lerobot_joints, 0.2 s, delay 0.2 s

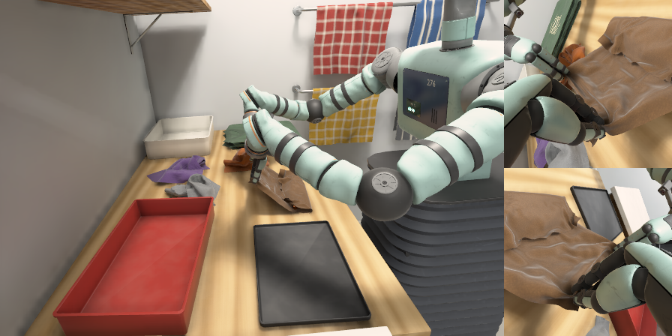R joints 49 39 -21 89 115 -103 -38, 540 -159 878, 23 7 -97, -21 98 2, 0, tips 11 36 104, 19 42 106, 3 36 104. L joints 66 27 -41 82 100 -85 -27, 548 -12 882, 23 -4 -97, 16 99 0, 0, tips 13 -33 105, 18 -42 105, 4 -40 106. Torso joints 211. Base. Camera 585 715 1258, -4 -90 -43, -100 6 -5
{"right_j1.pos": 49.4, "right_j2.pos": 39.3, "right_j3.pos": -20.6, "right_j4.pos": 89.1, "right_j5.pos": 114.5, "right_j6.pos": -102.9, "right_j7.pos": -38.0, "right_grip.pos": 0, "right_thumb_x.pos": 11.3, "right_thumb_y.pos": 35.8, "right_thumb_z.pos": 104.3, "right_index_x.pos": 18.7, "right_index_y.pos": 42.4, "right_index_z.pos": 105.6, "right_middle_x.pos": 3.5, "right_middle_y.pos": 35.6, "right_middle_z.pos": 103.9, "left_j1.pos": 65.6, "left_j2.pos": 26.6, "left_j3.pos": -41.3, "left_j4.pos": 82.0, "left_j5.pos": 100.0, "left_j6.pos": -84.9, "left_j7.pos": -27.1, "left_grip.pos": 0, "left_thumb_x.pos": 12.6, "left_thumb_y.pos": -32.9, "left_thumb_z.pos": 105.3, "left_index_x.pos": 18.0, "left_index_y.pos": -41.9, "left_index_z.pos": 105.3, "left_middle_x.pos": 4.0, "left_middle_y.pos": -40.0, "left_middle_z.pos": 105.5, "t1.pos": 210.9, "forward.pos": 0.0, "left.pos": 0.0, "turn_left.pos": 0.0}

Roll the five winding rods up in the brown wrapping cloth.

{"right_j1.pos": 49.5, "right_j2.pos": 39.6, "right_j3.pos": -20.6, "right_j4.pos": 89.5, "right_j5.pos": 114.9, "right_j6.pos": -103.0, "right_j7.pos": -37.6, "right_grip.pos": 0, "right_thumb_x.pos": 15.7, "right_thumb_y.pos": 62.2, "right_thumb_z.pos": 90.2, "right_index_x.pos": 15.0, "right_index_y.pos": 22.2, "right_index_z.pos": 94.8, "right_middle_x.pos": 4.4, "right_middle_y.pos": 29.5, "right_middle_z.pos": 100.2, "left_j1.pos": 65.8, "left_j2.pos": 26.9, "left_j3.pos": -41.3, "left_j4.pos": 82.6, "left_j5.pos": 100.3, "left_j6.pos": -85.1, "left_j7.pos": -26.5, "left_grip.pos": 0, "left_thumb_x.pos": 15.9, "left_thumb_y.pos": -63.4, "left_thumb_z.pos": 90.4, "left_index_x.pos": 15.6, "left_index_y.pos": -23.3, "left_index_z.pos": 95.3, "left_middle_x.pos": 4.2, "left_middle_y.pos": -30.9, "left_middle_z.pos": 99.9, "t1.pos": 210.9, "forward.pos": 0.2, "left.pos": 0.0, "turn_left.pos": 0.0}
